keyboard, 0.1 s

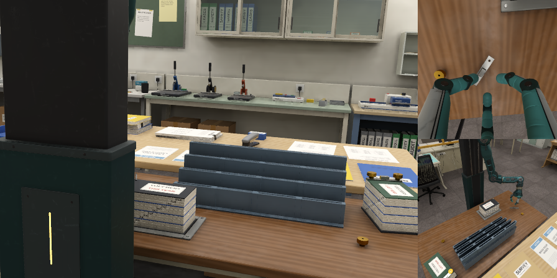R -343 373 1303, 4 100 -4, -76 1 -65, 40, tips 0 -28 152, 24 14 152, -25 14 152. Base. Camera 461, 1 19 98, 100 -4 0

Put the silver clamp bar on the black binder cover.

> a1 f12 w1 i1 e1 j1
